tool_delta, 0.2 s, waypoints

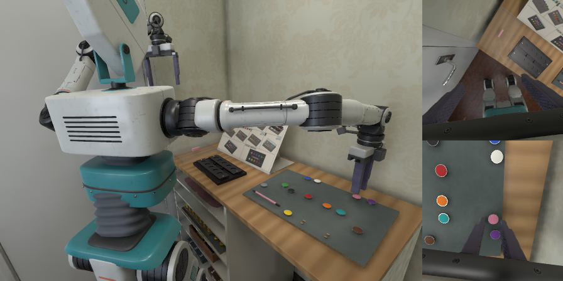R 490 425 609, -1 100 1, 87 0 49, 33. L -227 44 997, 0 100 0, 97 0 -25, 128. Base. Camera 480, -2 33 94, 100 7 0

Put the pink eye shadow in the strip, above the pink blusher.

R500501503499499500500 L500500500 B500500500
